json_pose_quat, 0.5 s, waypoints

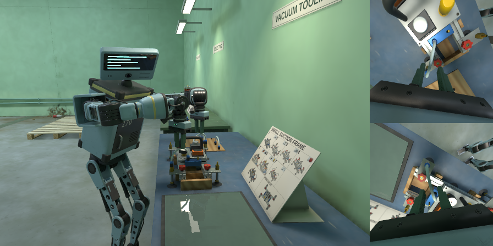R 551 -216 191, 0 -1 -100, -94 34 -1, 30. L 529 93 193, 1 -1 -100, -94 33 -1, 30. Base. Camera 1034 -1193 529, -41 89 -20, 91 42 -1
{"right": {"position": [0.551, -0.216, 0.191], "rotation": [0.001, 0.574, -0.819, 0.004], "gripper": 0.030}, "left": {"position": [0.529, 0.093, 0.193], "rotation": [0.003, -0.578, 0.816, -0.005], "gripper": 0.030}, "base": [0.000, 0.000, 0.000]}

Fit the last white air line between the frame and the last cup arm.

{"right": {"position": [0.550, -0.216, 0.231], "rotation": [0.004, 0.550, -0.835, -0.001]}, "left": {"position": [0.485, 0.112, 0.167], "rotation": [-0.002, -0.581, 0.814, -0.004]}}
